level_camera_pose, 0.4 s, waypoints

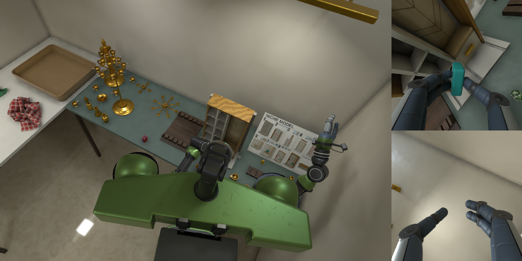R 655 830 632, 50 -16 85, 49 86 -12, 33, tips 0 -25 145, 12 24 147, -12 24 147. L 194 1330 760, 43 67 61, 12 62 -77, 16, tips 0 18 145, 12 -15 146, -12 -15 146. Base. Camera 2276, 5 83 56, 100 -6 0
R664707408550484585549586488033t500500500i500500500m500500500 L548833440543567561512562423016t500500500i500500500m500500500 B500500500

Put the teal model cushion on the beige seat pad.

Rt500500501m500501500 L552833437558562553466577447001t500493498i500507497m500506497
